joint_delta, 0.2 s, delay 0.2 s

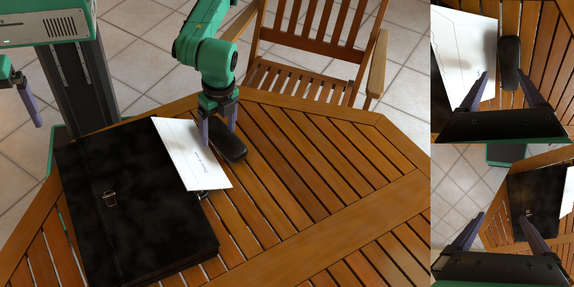R joints 124 14 -98 82 122 -96 67, 464 -1 980, 0 0 -100, 0 100 0, 80. L joints 58 91 -62 120 89 -87 54, 386 389 786, 0 0 -100, -44 90 0, 65. Torso joints 609. Camera 1025 280 1556, -62 10 -78, 16 99 0

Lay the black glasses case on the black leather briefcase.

R500501500501500500500500 L504503510454510489452505
